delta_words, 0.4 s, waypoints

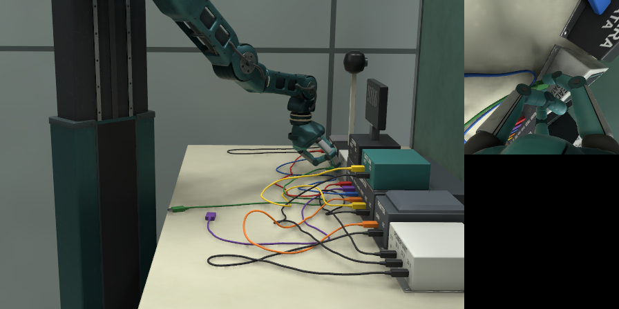R 281 456 1773, 63 78 -7, 77 -63 -8, 24, tips 0 30 107, 9 5 148, -19 11 152. Base. Camera 480, 0 23 97, 100 -1 0

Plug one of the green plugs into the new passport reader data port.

R left 6 tipaway 0 close 15t500500500i487493492m516491492 B500500500
